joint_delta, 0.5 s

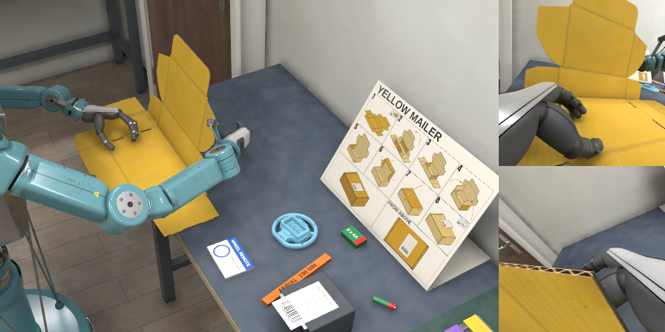R joints 58 26 -48 57 109 -40 21, 661 -97 100, -7 95 -31, 98 0 -21, 96, tips 17 -13 123, 21 105 125, 4 106 125. L joints 7 34 -28 111 54 -25 36, 446 84 16, 8 -84 -54, -99 -1 -12, 50, tips 19 -15 124, 21 -80 125, 8 -80 124. Torso joints 274. Base. Camera 41 -1358 1214, 37 65 -66, 87 -49 0

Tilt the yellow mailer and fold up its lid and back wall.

R463596461708452577496500t498497498i500501499m500500500 L502498497488497490501501t496500500i500500500m497500501 B500500500
